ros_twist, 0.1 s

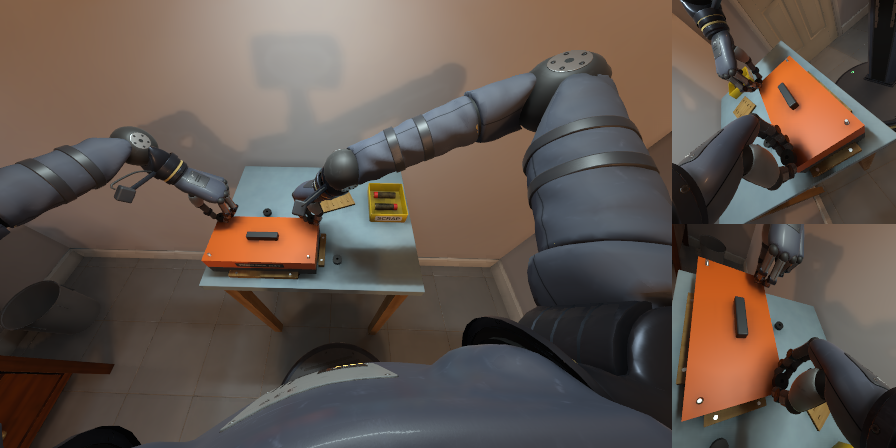R 480 -39 86, -7 -3 -100, 80 59 -8, 17, tips 15 29 124, 24 60 126, 7 62 125, -10 43 56, -22 42 51. L 544 193 87, 3 7 -100, 28 96 8, 17, tips 15 -28 124, 23 -61 126, 6 -60 125, -10 -43 56, -22 -41 51. Base. Head -14 55. Camera 121 -18 563, 56 -14 -82, -24 -97 0

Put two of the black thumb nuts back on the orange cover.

right_twist: {linear: {x: 0.000, y: 0.000, z: 0.000}, angular: {x: -0.06, y: 0.02, z: -2.17}}
right_gripper: {position: 0.002}
right_thumb: {thumb_x: 0.000, thumb_y: 0.000, thumb_z: 0.000}
right_index: {index_x: 0.000, index_y: 0.000, index_z: 0.000}
right_middle: {middle_x: 0.000, middle_y: 0.000, middle_z: 0.000}
right_ring: {ring_x: 0.000, ring_y: 0.000, ring_z: 0.000}
right_little: {little_x: 0.000, little_y: 0.000, little_z: 0.000}
left_twist: {linear: {x: 0.007, y: 0.003, z: 0.005}, angular: {x: 0.02, y: 0.05, z: -2.12}}
left_gripper: {position: 0.002}
left_thumb: {thumb_x: 0.000, thumb_y: 0.000, thumb_z: 0.000}
left_index: {index_x: 0.000, index_y: 0.000, index_z: 0.000}
left_middle: {middle_x: 0.000, middle_y: 0.000, middle_z: 0.000}
left_ring: {ring_x: 0.000, ring_y: 0.000, ring_z: 0.000}
left_little: {little_x: 0.000, little_y: 0.000, little_z: 0.000}
cmd_vel: {linear: {x: 0.000, y: 0.000}, angular: {z: 0.00}}
head: {pan: 0.00, tilt: 0.00}
